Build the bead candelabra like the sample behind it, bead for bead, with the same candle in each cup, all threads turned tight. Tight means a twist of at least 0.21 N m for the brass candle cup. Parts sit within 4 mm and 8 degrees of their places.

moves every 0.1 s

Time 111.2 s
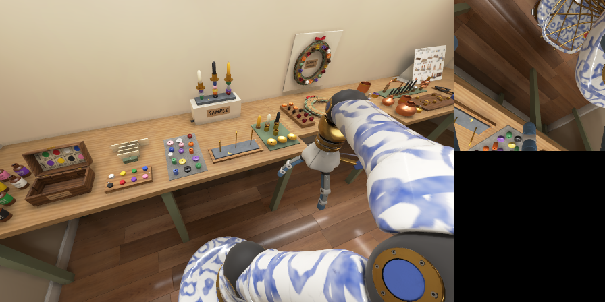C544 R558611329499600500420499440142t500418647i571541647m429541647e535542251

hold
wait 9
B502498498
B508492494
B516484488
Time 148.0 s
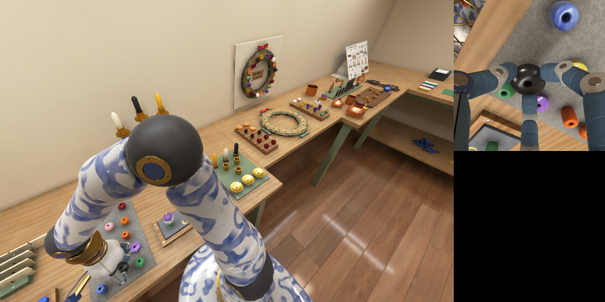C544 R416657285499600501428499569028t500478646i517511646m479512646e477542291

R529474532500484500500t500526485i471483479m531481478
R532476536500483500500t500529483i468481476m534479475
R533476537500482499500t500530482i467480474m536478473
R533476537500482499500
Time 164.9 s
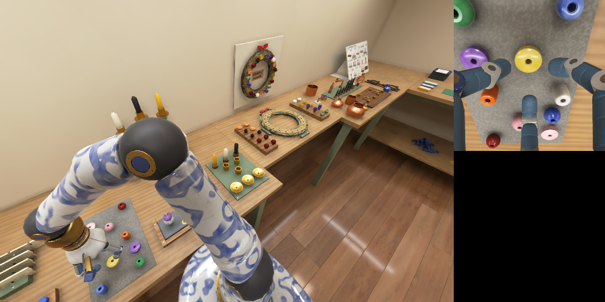C544 R402656291500600500401500488044t500470646i526515646m474515646e468548297

R500501500
R500505500
R500512500
R500519500
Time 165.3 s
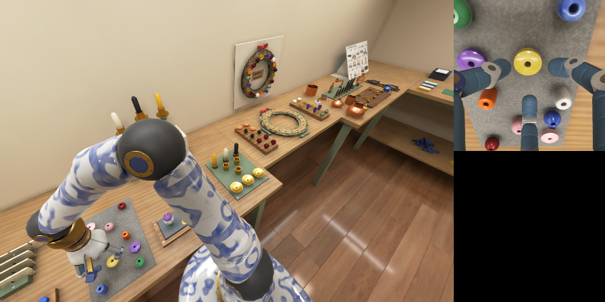C544 R401659291500600500401500488044t500470646i526515646m474515646e467549298

R500522500
R500519500
R500513500
hold
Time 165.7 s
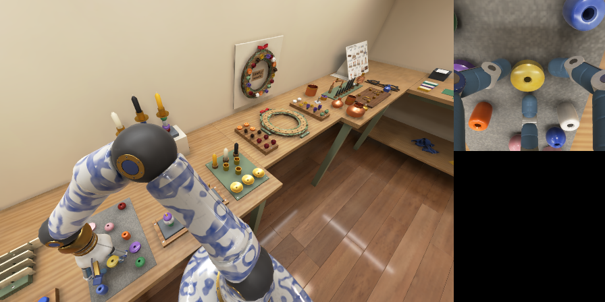C544 R401667291500600500401500488044t500470646i526515646m474515646e463552299

R500501500
hold
Rt500504500i497498500m504498500
hold
Rt500504500i497498500m504497500
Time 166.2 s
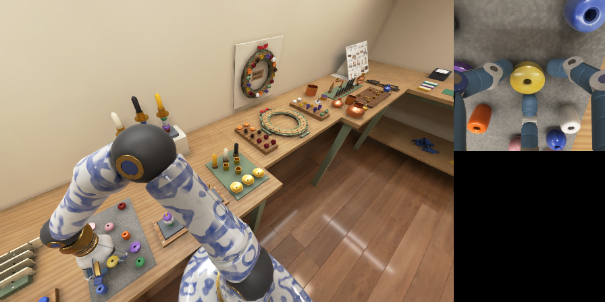C544 R401667291500600500401500488039t500473646i524514646m476514646e463552299

Rt500504500i497498500m504497500
Rt500504500i497498500m504497500
Rt500502500i497499500m501499500
Rt500499500i496498501m499500500
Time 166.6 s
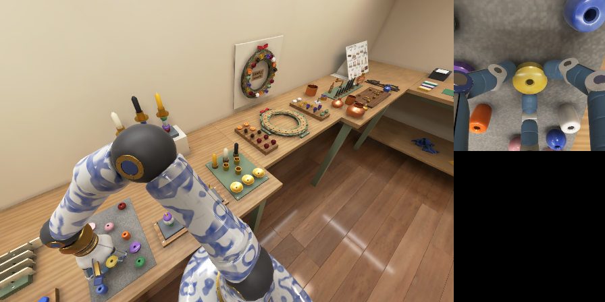C544 R401667291500600500401500488033t500476647i522512646m479512647e463552299

Rt500506498i494497498m508495497
Rt500518492i480489489m523487488
Rt500524488i474485483m530483481
Ri475486484m528483482
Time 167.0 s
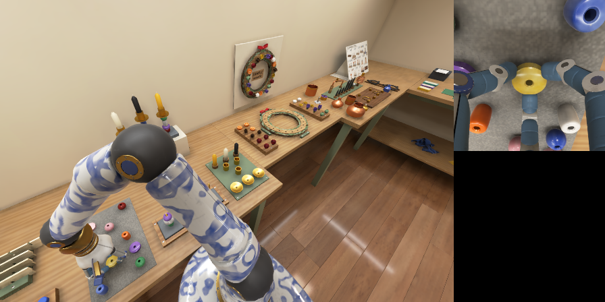C544 R401667291500600500401500488029t500478646i519511646m481512646e463552299

Rt500522489i476486485
hold
hold
R500491500
R502483502
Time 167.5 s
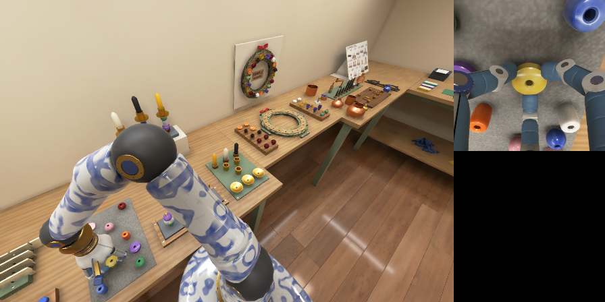C544 R401666291500600500401500488028t500478646i519510645m481512646e464551299

R511476508
R521474515
R530474522t500523488i474486483m528481481
R536475527t500526486i471484480m531479477
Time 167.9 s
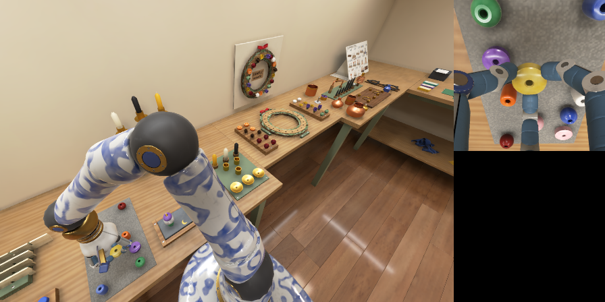C544 R409655297499600500401499488028t500478646i519510645m481512646e475544297

R539476529t500528484i468482477m534477474
R540476530t500530483i467481475m536477472
R540476530
R540476530
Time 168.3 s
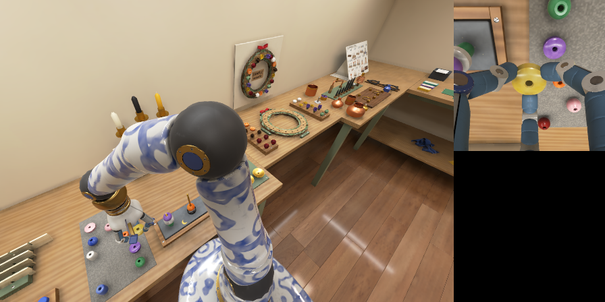C544 R424646308499600500401499488028t500478646i518510645m481512646e492537289

R539476530
R539476529
R540476530
R540477530
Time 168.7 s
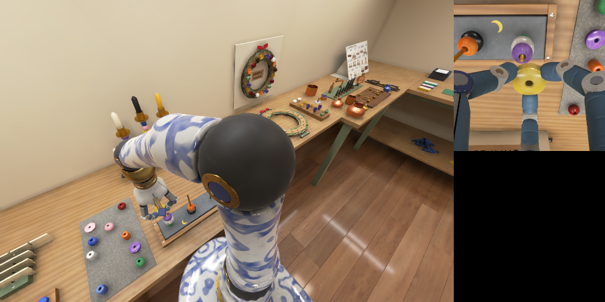C544 R443635322498600500401498488028t500478646i518510645m481512646e501534278

R539477529
R537478528m535476472
R529483521
R519488514
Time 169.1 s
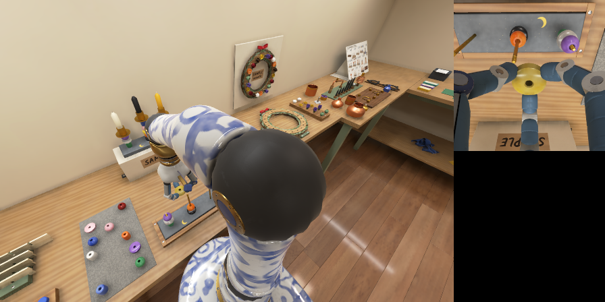C544 R458626332498600500401498488028t500478646i518510645m481512646e505534272

R509494507
Rt500525487i473485482m530479478
Rt500521489i477487486m526481482
hold
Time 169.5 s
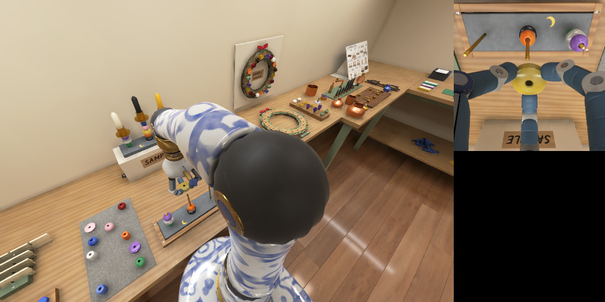C544 R461624334499600500401499488028t500478646i518510645m480512646e505534271

R500501500
R501507501
R501515501
R501520500
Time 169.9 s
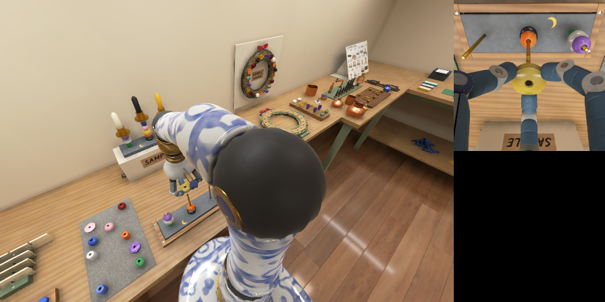C544 R461628334499600500401499488028t500478646i518510645m480511646e505534273

R501520500
R501517500t500525487i474485483m529479479
R501515500t499524488i475485484m528480480
R500521500t499522489i477487486m526481482
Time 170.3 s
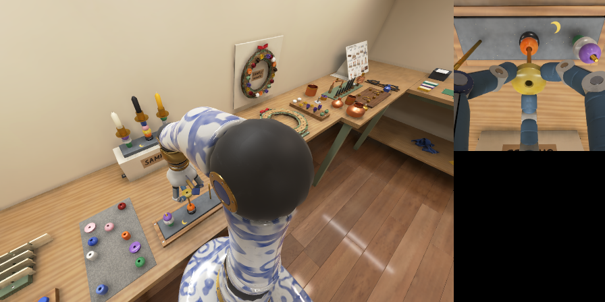C544 R461636334499600500401499488028t500478646i518510645m480511646e504534276

R500529500
R500534500t499523488i476486484m528480480
R500533500t499526486i472484481m531478477
R500525500t499529484i469482478m534477473
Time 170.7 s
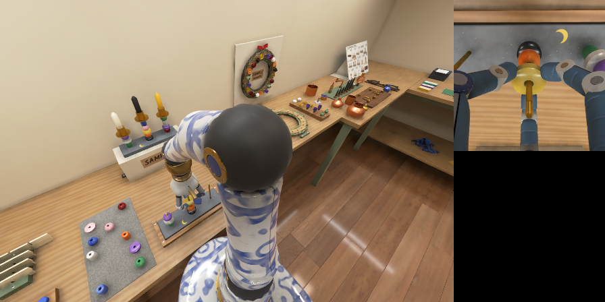C544 R461649334499600500401499488028t500478646i518510645m480511646e501535286

R500516500t499526486i473484481m531478477
R500507500i474484482m530479478
R500502500t499522489i478487486m526481482
Rt499522489
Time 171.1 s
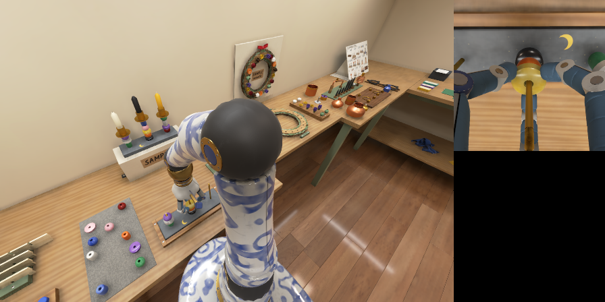C544 R461654334499600500401499488028t500478646i518510645m480511646e500536289

Rt499522489
Rt499517493i483490491m520485488
Rt500506498i494496498m507495497
Rt500499500i501500500m500501500
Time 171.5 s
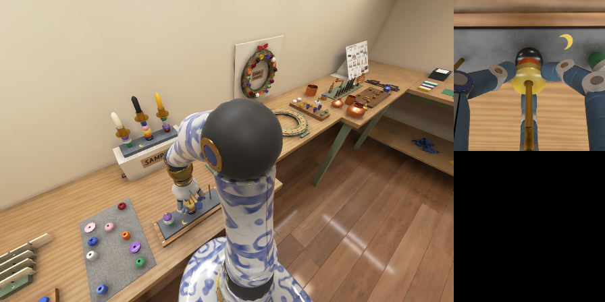C544 R461654334499600500401499488030t500477646i519511646m479511646e500536289

Ri501501500m499501500
Rt500499500i501501500m499501500
Rt500498500i501501500m498500500
Rt500496500i504502500m496502500
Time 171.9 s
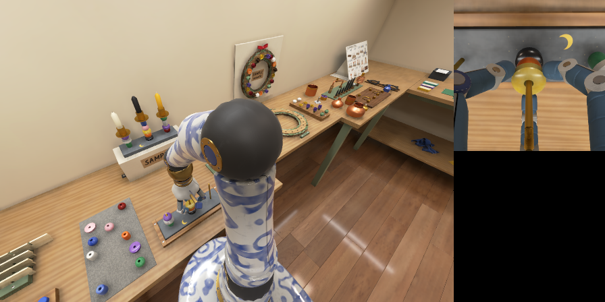C544 R461654334499600500401499488035t500474647i521512646m477513647e500536289

Rt500495500i504503500m496502500
Rt500497500
Ri502502501m499501500
R500498500i502501501
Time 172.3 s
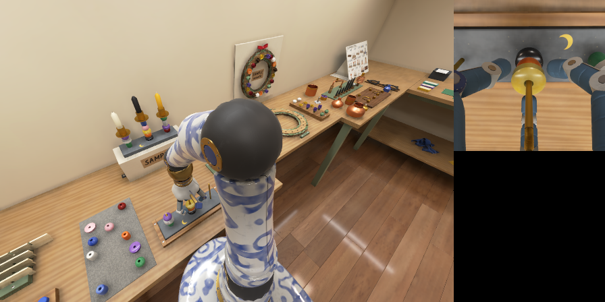C544 R461654334499600500401499488043t500470647i525515646m474515647e500536289

R500491500
R500481500
R501466500
R499454500t500503500i498499500m502499500
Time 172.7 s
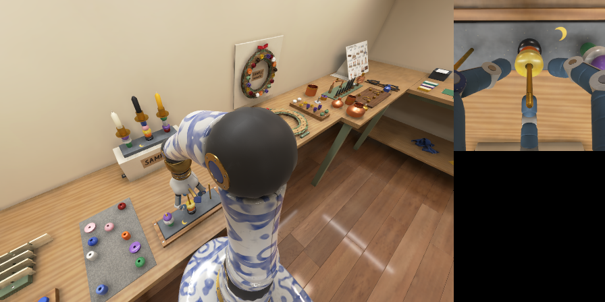C544 R461643334499600500401499488043t500471647i526515647m474515647e502535282

R490455497500499500500t500505499i493496498m507496498
R479463495t500502500i498499500m502499500
R464484493499498500500t500506498i492495497m508495497
R452503491499497500500t500499501i502501501m498501501
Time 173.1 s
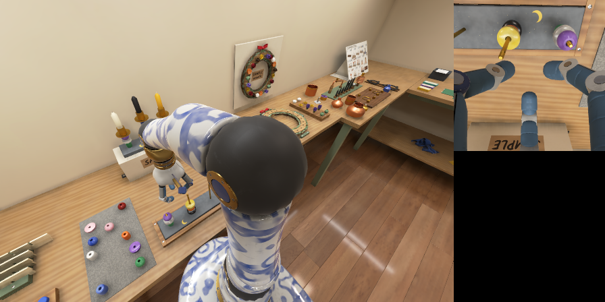C544 R450631332499600500401499486031t500476646i520512645m480511645e503534278

R447514489i502501501m498501501
R448517488500498500500t500497501
R448519489500497501500e476511538
R448519489500497501500
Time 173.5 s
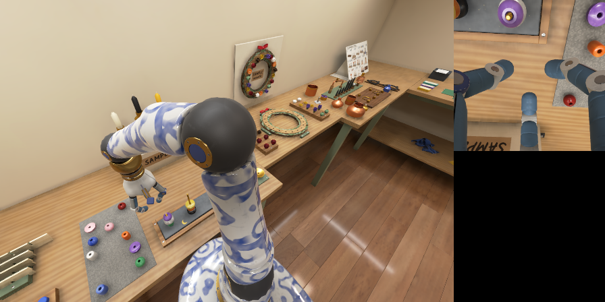C544 R428638328500600500402500482037t500473647i523513647m477513647e493538293

R448519489500497501500
R448519488500497501500
R448519489500498502500
R448519489500498501500
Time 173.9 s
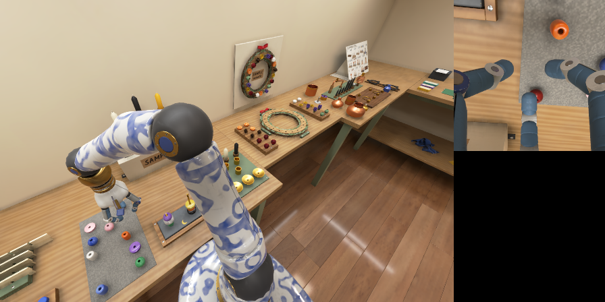C544 R405646323500600500402500478037t500473647i523513647m477513647e478546305

R449519489500497501500
R452519489500497501500
R463514492
R475509495501499501500
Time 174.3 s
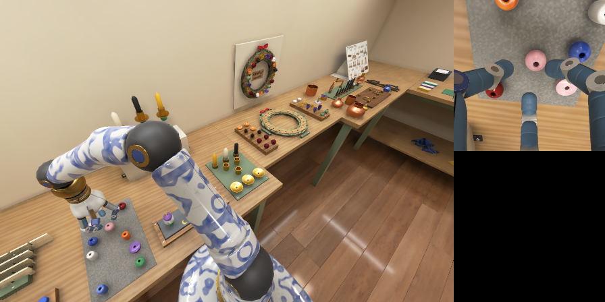C544 R387653319500600500403500475037t500473647i523513647m477513647e462557309

R488505497
R497502499500499501500
R500500500
hold
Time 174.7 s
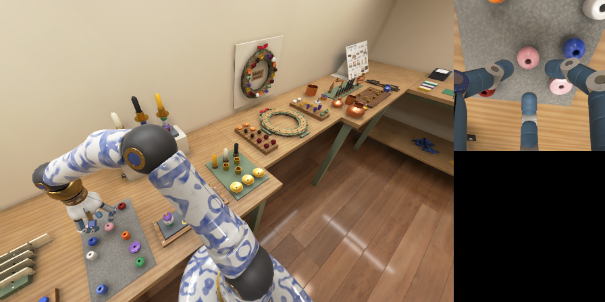C544 R385653319500600500403500474037t500473647i523513647m477513647e459559309

R500501500
R500506500
R500514500
R500522500
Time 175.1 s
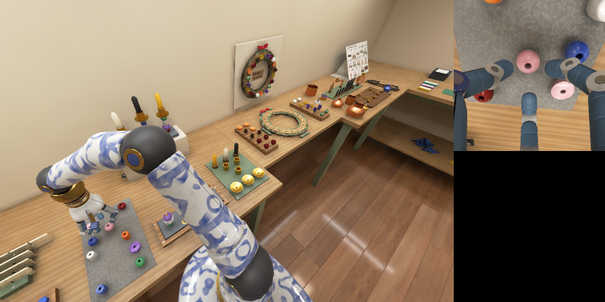C544 R385656319500600500403500474037t500473647i523513647m477513647e459560310

R501525499
R500521499
R500514500
R500507501
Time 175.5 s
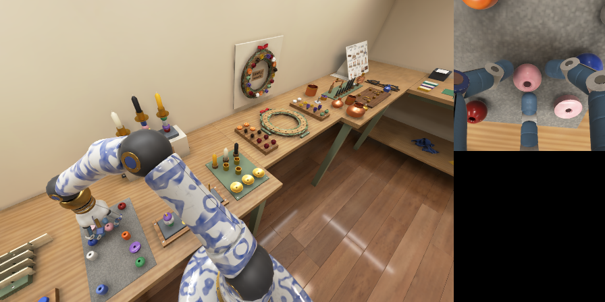C544 R385666318500600500403500474037t500473647i523513647m477513647e456563311

hold
hold
Rt500503500i497498500m503499500
Rt500505500i495497500m505498500
Rt500505500m505497500
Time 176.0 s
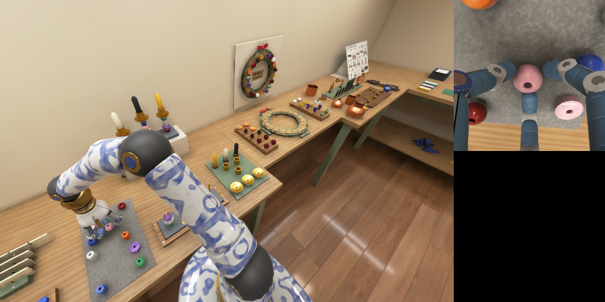C544 R385666319500600500403500474031t500477647i520512647m480512647e456563311

Rt500505500i495497500m505497500
Rt500505500i495497500m505497500
Rt500505498i493496497m507496497
Rt500517492i479488487m521488487
Rt500527484i467481474m533481474
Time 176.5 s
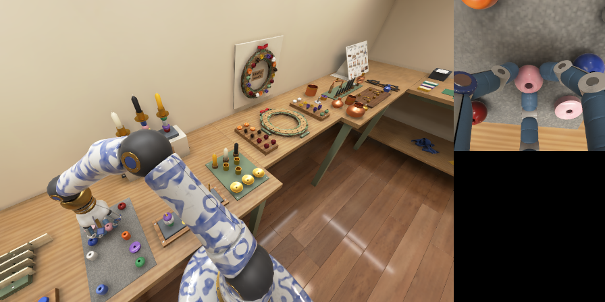C544 R385666319500600500403500474024t500480647i517510647m483510647e456563311

Rt500530481i464479470m536479470
Rm535480471
Rt500528482i465480471
hold
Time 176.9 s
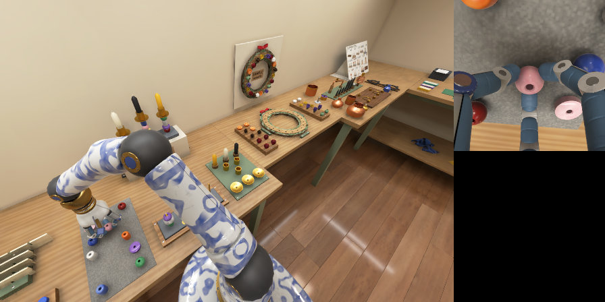C544 R385666319500600500403500474022t500481645i517509646m483510646e456563311

Rt500527483
R501498500
R501491500
R503483500
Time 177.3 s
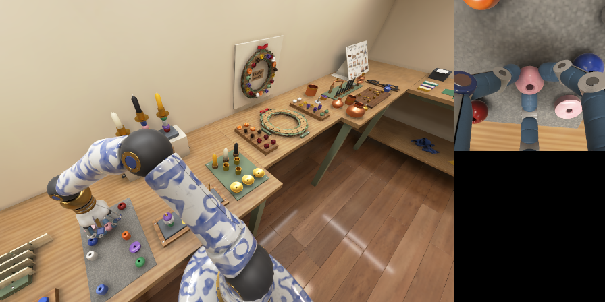C544 R386665318500600500403499474022t500482645i517509646m483510646e456563311

R513477503500501500500i464481470
R527475506
R539475508500502500500
R547476510500502500500
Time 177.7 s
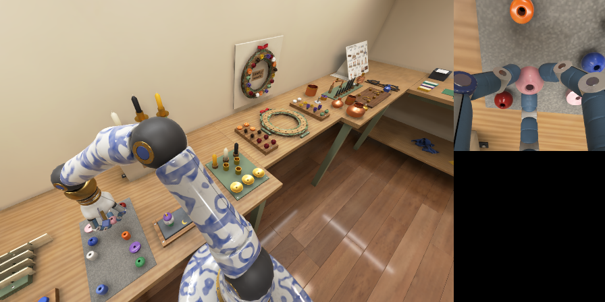C544 R396654321499600500403499476022t500482645i517510646m483510646e467553309

R550478510500503500500
R550478511500503499500
R551478511499503499500
R550478511499502499500
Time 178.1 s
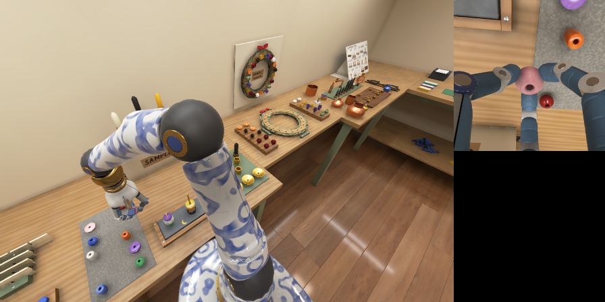C544 R417645325498600500402498480022t500482645i517510646m483509646e485542301

R550478510500502499500
R550478510500503499500
R550479511500503499500
R550479511500502499500t500527484i464481471m536481471
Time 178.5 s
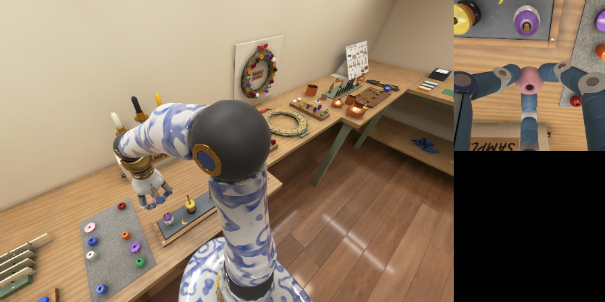C544 R439636330498600501401498484022t500482645i516510646m483509646e498536287

R550479510499502499500
R547480510499503498500
R536484508
R524490505500502499500
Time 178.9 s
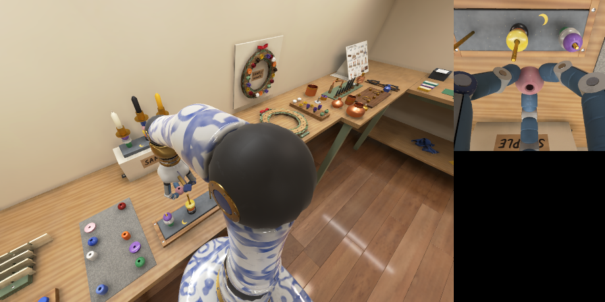C544 R456628333499600500401499487022t500482645i517510646m483510646e504534273

R512495503
hold
hold
hold
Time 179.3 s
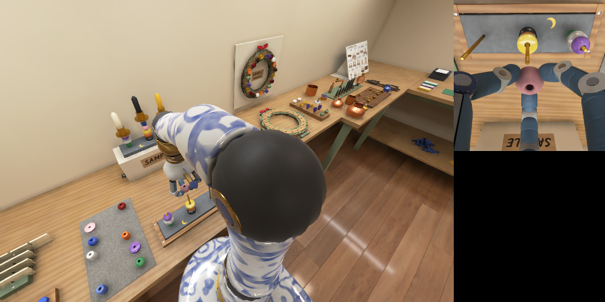C544 R461627334499600500401499488022t500482645i517510646m483510646e505534272

R501507501
R502514501
R502516501
R501515500
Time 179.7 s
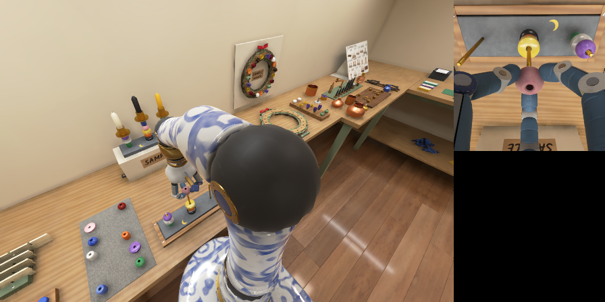C544 R461631334499600500401499488022t500482645i517510646m483510646e504534274

R500517500
R500522500
R500528501
R500532500
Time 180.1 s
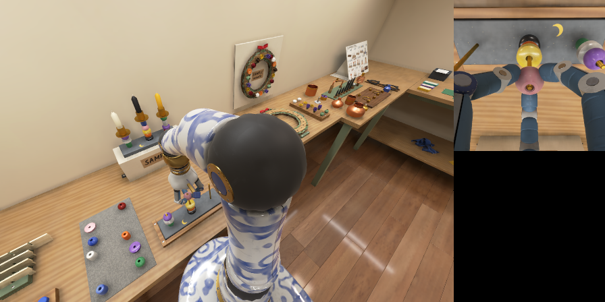C544 R461641334499600500401499488022t500482645i517510646m483510646e503534280

R500526500
R500516499m537482470
R500507499
R500502500
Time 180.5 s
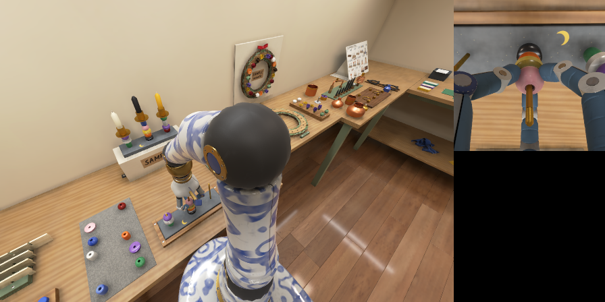C544 R461649334499600500401499488022t500482645i517510646m483510646e501535285

hold
hold
Rt500514493i479489488m521489488
Rt500499500i499500500m501500500
Ri501500500m499500500
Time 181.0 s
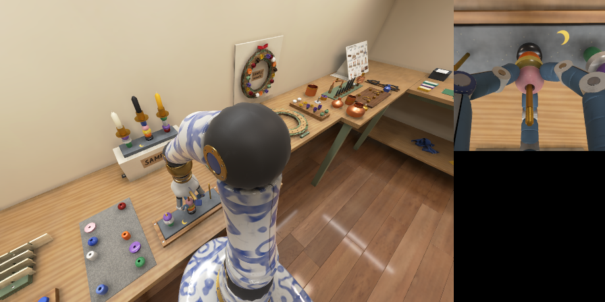C544 R461649334499600500401499488025t500480646i518510647m482511646e501535285

Rt500499500i501500500m499501500
Rt500499500i501500500m499501500
Rt500498500i501501500m499501500
Rt500495500i504503500m496502500
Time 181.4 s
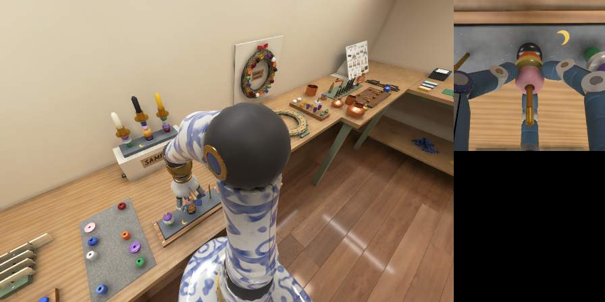C544 R461649334499600500401499488029t500478646i520511647m481512647e501535285

Rt500495501m496502500
hold
hold
R500496500m499500500
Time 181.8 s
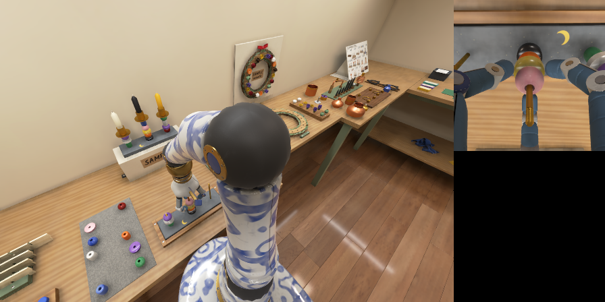C544 R461649334499600500401499488037t500474647i523514647m477514647e501535285

R500488500
R500476500
R500463501
R496462495t500502499i497498499m503498499
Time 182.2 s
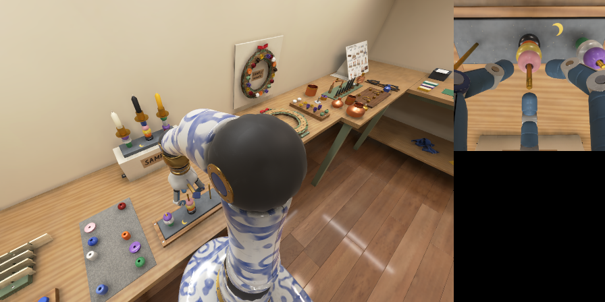C544 R461637334499600500401499488038t500473647i523514647m477514647e503534278

R487472484t500509497i489493496m511493496
R477488474t500503499i497498499m503498499
R469502468t500509497i490494495m510494495
R467511465t500497502i504502502m496502502
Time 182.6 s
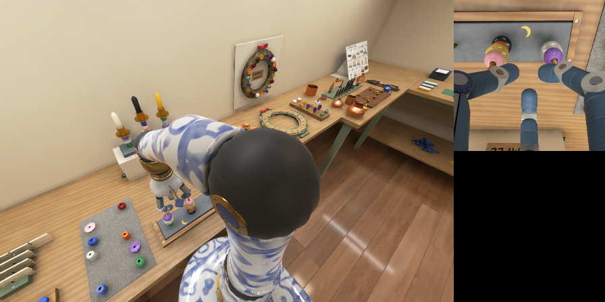C544 R452633325500600501401500488023t500480645i517509644m483509644e504534272

R466514464
R467514463
R466514462
R466513463
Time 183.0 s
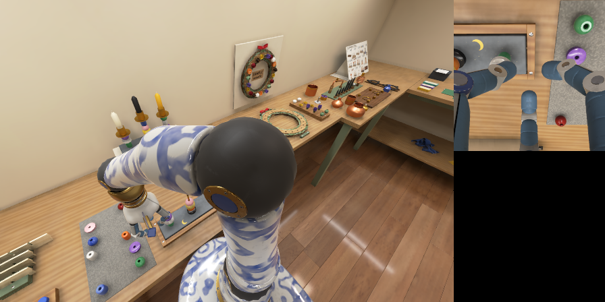C544 R436639307500600501401500488031t500476647i520511646m480511646e500534277

R465513463
R467513464e479505527
R467514464
R466514463
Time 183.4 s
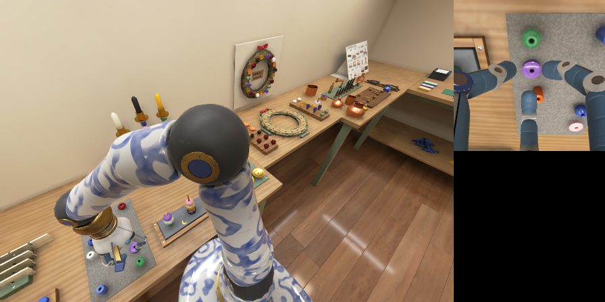C544 R421645291500600501401500488031t500476647i521511646m479511646e491537288

R465513462
R466513464
R468513466499500501500
R473511470
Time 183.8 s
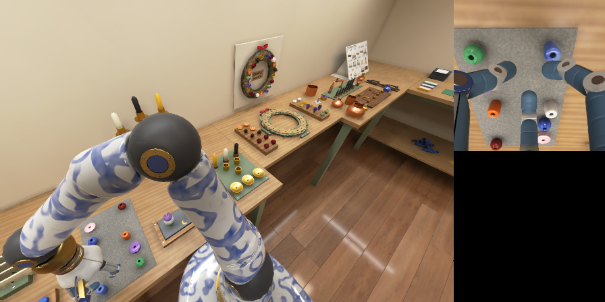C544 R407651276500600500401500488031t500476647i521512646m479512646e475543294

R481508479
R490504489
R497501496
hold
